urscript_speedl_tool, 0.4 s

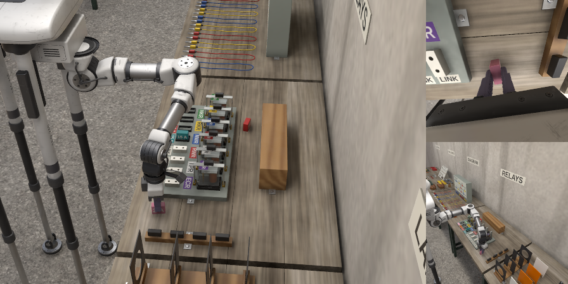R -192 1280 1253, -1 100 0, 7 0 -100, 19. Base. Camera 1312, -1 63 78, 100 1 0

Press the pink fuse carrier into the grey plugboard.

speedl(in_tool([0.011, -0.046, -0.071, 0.00, 0.00, 0.00]), a=5)
rq_move(255)
set_base([0.000, 0.000, 0.000])
